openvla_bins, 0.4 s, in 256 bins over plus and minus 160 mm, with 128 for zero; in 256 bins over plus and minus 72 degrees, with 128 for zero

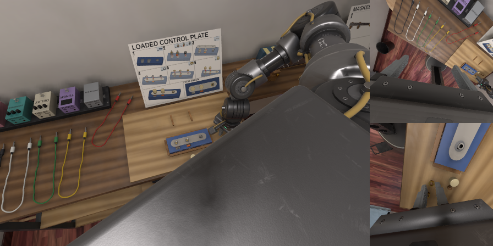R 170 53 771, 0 50 87, -71 -61 35, 21. L -519 -59 319, 0 50 87, 81 -51 29, 110. Head -36 60. Camera 747, 0 -50 -87

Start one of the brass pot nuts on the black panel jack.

126 134 137 128 129 130 49 128 128 128 128 128 128 255 128 128
